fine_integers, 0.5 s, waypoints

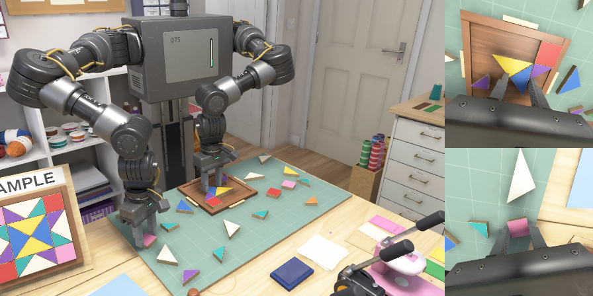R 486 -366 30, 0 0 -100, 45 -89 0, 38. L 391 -97 42, 0 0 -100, 7 -100 0, 42. Base. Camera 1165 -604 604, -74 52 -42, 58 82 0
48646,-36610,3007,30558,7207,35,3826,39110,-9739,4243,31388,1133,8,4164,0,0,0

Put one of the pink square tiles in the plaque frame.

45643,-32270,6470,30566,7192,62,3317,42779,-8836,5740,31039,4831,24,3664,13,-1,0
